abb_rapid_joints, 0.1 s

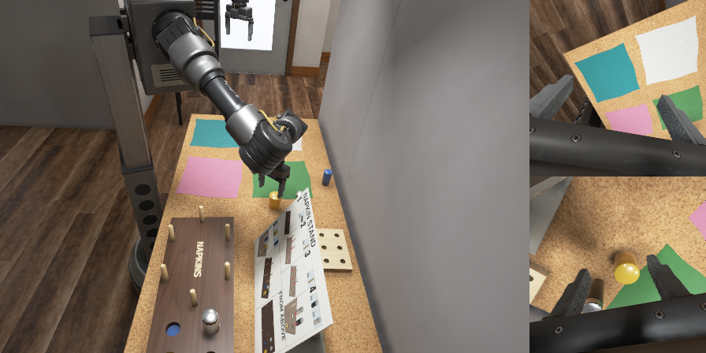R joints 36 65 -67 120 -75 -31 106, 313 -397 134, 0 1 -100, -50 87 1, 73. L joints 128 43 -119 129 -72 20 -152, 420 290 448, 0 0 -100, 57 -82 0, 110. Torso joints 933. Base. Camera -81 -1175 934, 32 69 -65, 92 -37 6
T_ROB_R: MoveAbsJ [36.1,65.0,-67.0,119.9,-75.2,-30.9,106.4], vmax, fine, tool0;
T_ROB_R: g_MoveTo 73.2;
T_ROB_L: MoveAbsJ [128.0,42.7,-119.2,129.4,-71.5,19.7,-152.2], vmax, fine, tool0;
T_ROB_L: g_MoveTo 110.0;
Set_torso [932.6];
Set_base [0.0,0.0,0.0];

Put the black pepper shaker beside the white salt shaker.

T_ROB_R: MoveAbsJ [43.5,62.8,-72.3,113.3,-73.9,-27.4,103.3], vmax, fine, tool0;
T_ROB_L: MoveAbsJ [128.1,42.7,-119.2,129.3,-71.6,19.9,-152.2], vmax, fine, tool0;
Set_base [0.0,-0.1,0.0];
